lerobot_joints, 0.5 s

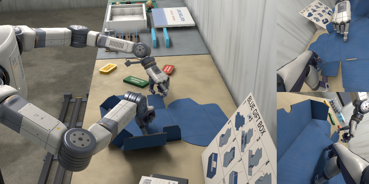R joints 61 32 -75 91 72 -49 -34, 580 -35 12, 27 -3 -96, 14 99 1, 75, tips 15 -15 122, 15 107 123, 6 44 74, -10 40 66, -22 39 59. L joints 73 39 -82 68 106 -47 -42, 668 171 42, 5 -8 -99, -51 85 -10, 30, tips 15 -16 107, 16 -77 107, 6 -44 74, -10 -41 66, -22 -39 59. Torso joints 651. Base. Camera 419 -1236 843, 10 87 -48, 99 -13 -4
{"right_j1.pos": 61.3, "right_j2.pos": 32.1, "right_j3.pos": -75.0, "right_j4.pos": 90.6, "right_j5.pos": 72.0, "right_j6.pos": -49.2, "right_j7.pos": -34.1, "right_grip.pos": 78, "right_thumb_x.pos": 14.5, "right_thumb_y.pos": -15.0, "right_thumb_z.pos": 122.0, "right_index_x.pos": 15.1, "right_index_y.pos": 107.0, "right_index_z.pos": 123.1, "right_middle_x.pos": 6.0, "right_middle_y.pos": 43.5, "right_middle_z.pos": 74.0, "right_ring_x.pos": -9.9, "right_ring_y.pos": 40.4, "right_ring_z.pos": 66.2, "right_little_x.pos": -21.5, "right_little_y.pos": 38.8, "right_little_z.pos": 59.5, "left_j1.pos": 72.7, "left_j2.pos": 38.6, "left_j3.pos": -82.4, "left_j4.pos": 68.0, "left_j5.pos": 106.2, "left_j6.pos": -46.9, "left_j7.pos": -42.4, "left_grip.pos": 31, "left_thumb_x.pos": 15.3, "left_thumb_y.pos": -15.6, "left_thumb_z.pos": 107.1, "left_index_x.pos": 16.0, "left_index_y.pos": -77.4, "left_index_z.pos": 107.3, "left_middle_x.pos": 6.0, "left_middle_y.pos": -43.8, "left_middle_z.pos": 74.4, "left_ring_x.pos": -9.6, "left_ring_y.pos": -40.5, "left_ring_z.pos": 65.7, "left_little_x.pos": -21.5, "left_little_y.pos": -39.2, "left_little_z.pos": 59.4, "t1.pos": 650.5, "forward.pos": 0.0, "left.pos": 0.0, "turn_left.pos": 0.0}

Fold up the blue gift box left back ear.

{"right_j1.pos": 59.8, "right_j2.pos": 31.2, "right_j3.pos": -75.7, "right_j4.pos": 87.1, "right_j5.pos": 73.8, "right_j6.pos": -48.1, "right_j7.pos": -37.4, "right_grip.pos": 62, "right_thumb_x.pos": 24.6, "right_thumb_y.pos": 5.0, "right_thumb_z.pos": 127.0, "right_index_x.pos": 20.0, "right_index_y.pos": 91.7, "right_index_z.pos": 126.8, "right_middle_x.pos": 6.7, "right_middle_y.pos": 43.5, "right_middle_z.pos": 74.1, "right_ring_x.pos": -10.2, "right_ring_y.pos": 40.3, "right_ring_z.pos": 66.5, "right_little_x.pos": -21.8, "right_little_y.pos": 39.4, "right_little_z.pos": 59.9, "left_j1.pos": 72.9, "left_j2.pos": 30.8, "left_j3.pos": -80.2, "left_j4.pos": 62.8, "left_j5.pos": 106.8, "left_j6.pos": -48.4, "left_j7.pos": -44.2, "left_grip.pos": 28, "left_thumb_x.pos": 17.5, "left_thumb_y.pos": -18.3, "left_thumb_z.pos": 105.8, "left_index_x.pos": 15.5, "left_index_y.pos": -77.6, "left_index_z.pos": 106.9, "left_middle_x.pos": 6.0, "left_middle_y.pos": -43.9, "left_middle_z.pos": 74.5, "left_ring_x.pos": -9.6, "left_ring_y.pos": -40.6, "left_ring_z.pos": 65.6, "left_little_x.pos": -21.4, "left_little_y.pos": -39.2, "left_little_z.pos": 59.7, "t1.pos": 648.9, "forward.pos": 0.0, "left.pos": 0.0, "turn_left.pos": 0.0}
